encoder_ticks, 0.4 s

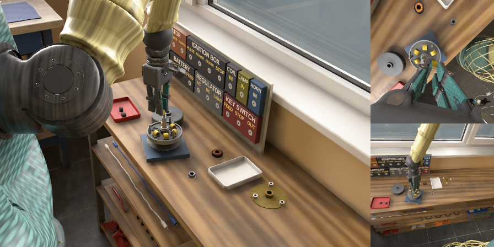R joints 134 23 2 117 -51 -23 -22, 630 -339 176, -1 0 -100, -82 57 0, 14. Torso joints 770. Base. Camera -564 -397 898, 84 -2 -55, -1 -100 2
3568,2315,2075,3375,1465,1781,1794,14,770,0,0,2048

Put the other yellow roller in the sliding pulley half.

3491,2315,2131,3314,1422,1772,1689,12,771,0,0,2048
